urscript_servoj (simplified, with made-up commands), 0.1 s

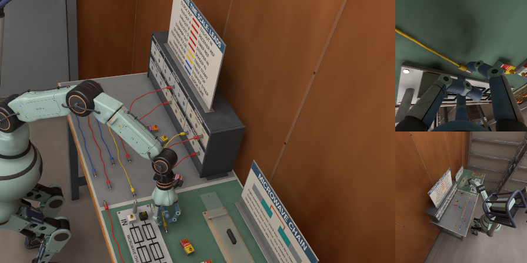R joints 45 43 66 -7 51 48, 429 -516 28, 1 -30 -95, 4 -95 30, 31, tips 0 28 103, 18 10 147, -18 11 147. Torso joints 218. Base. Camera -18 -1400 1418, 36 64 -68, 92 -36 16
servoj([0.7831, 0.7578, 1.1555, -0.1215, 0.8860, 0.8386])
rq_move(200)
set_thumb([0.000, 0.028, 0.103])
set_index([0.018, 0.010, 0.147])
set_middle([-0.018, 0.011, 0.147])
set_torso([0.218])
set_base([0.000, 0.000, 0.0000])

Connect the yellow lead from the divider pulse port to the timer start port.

servoj([0.7807, 0.7697, 1.1688, -0.1255, 0.8588, 0.8464])
